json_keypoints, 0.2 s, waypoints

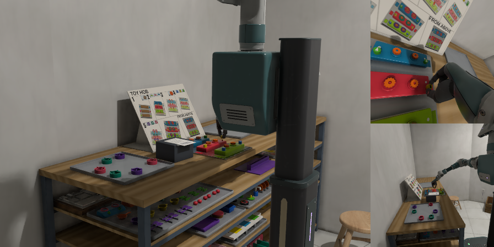R 469 -546 55, -1 0 -100, 88 -48 -1, 4, tips 15 32 124, 16 59 126, 7 44 67, -10 41 59, -21 40 53. Base. Camera -500 1061 484, 58 -79 -20, -80 -59 0
{"arm": {"points": [470.7, -546.5, 175.2, 458.9, -540.3, 55.3, 480.0, -551.8, 55.1], "thumb": [15.2, 32.3, 124.2], "index": [15.9, 59.0, 125.5], "middle": [6.6, 43.8, 66.5], "ring": [-9.9, 41.3, 59.1], "little": [-21.5, 40.3, 53.4]}, "base": [0.0, 0.0, 0.000]}

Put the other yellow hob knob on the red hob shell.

{"arm": {"points": [470.5, -545.9, 172.3, 460.0, -541.6, 52.4, 477.4, -551.4, 52.2], "thumb": [15.9, 38.2, 122.6], "index": [16.7, 52.9, 123.8], "middle": [6.5, 43.7, 66.3], "ring": [-10.0, 41.4, 59.0], "little": [-21.0, 39.8, 54.0]}, "base": [0.0, 0.1, 0.000]}
